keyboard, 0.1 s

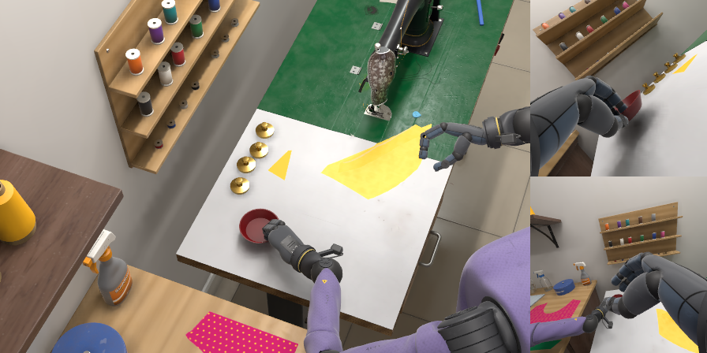R 272 1372 1040, -66 56 -50, -71 -23 67, 21, tips 17 23 105, 26 60 106, 7 60 106. L -66 1711 1078, -46 76 46, 54 65 -54, 0, tips 17 -32 105, 26 -46 106, 7 -46 106. Camera 2518, -4 80 59, 100 5 0

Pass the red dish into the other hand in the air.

R> a1 f13 w4 i3 q2 j1 z3 thumb -1 -4 1 index 0 3 1 L> d14 r11 s3 e4 middle 0 1 0
